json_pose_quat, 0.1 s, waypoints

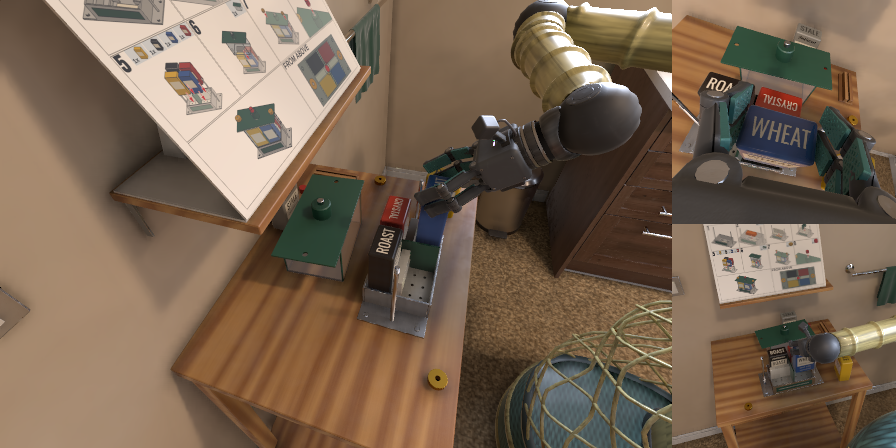R 635 106 206, 76 13 -63, 17 -99 0, 76. Camera 541 567 581, 38 -59 -71, -87 -49 -7
{"arm": {"position": [0.635, 0.106, 0.206], "rotation": [0.035, -0.900, -0.077, -0.428], "gripper": 0.076}}

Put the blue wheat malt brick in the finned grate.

{"arm": {"position": [0.637, 0.110, 0.159], "rotation": [0.036, -0.902, -0.082, -0.423], "gripper": 0.067}}
